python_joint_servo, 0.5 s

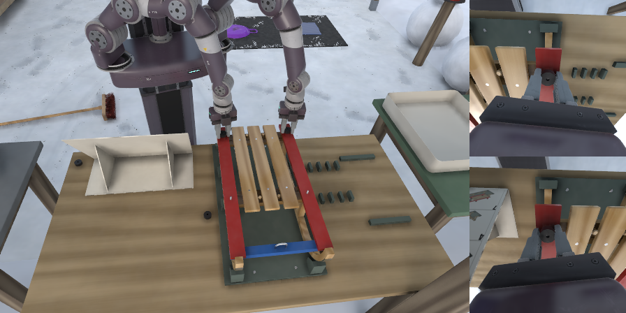R joints -53 47 24 90 0 18 57, 301 130 176, 0 0 -100, 6 100 0, 29. L joints 32 27 58 75 1 21 -57, 369 381 178, 0 -1 -100, 41 91 -1, 27. Torso joints 857. Base. Camera 1109 -171 994, -61 27 -74, 37 93 3
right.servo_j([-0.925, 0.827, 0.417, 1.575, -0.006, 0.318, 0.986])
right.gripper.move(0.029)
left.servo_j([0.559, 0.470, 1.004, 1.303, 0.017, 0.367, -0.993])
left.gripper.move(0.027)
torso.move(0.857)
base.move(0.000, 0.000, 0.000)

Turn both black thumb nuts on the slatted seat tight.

right.servo_j([-0.927, 0.822, 0.429, 1.564, -0.007, 0.326, 2.194])
right.gripper.move(0.021)
left.servo_j([0.561, 0.464, 1.005, 1.313, 0.025, 0.353, -2.208])
left.gripper.move(0.020)
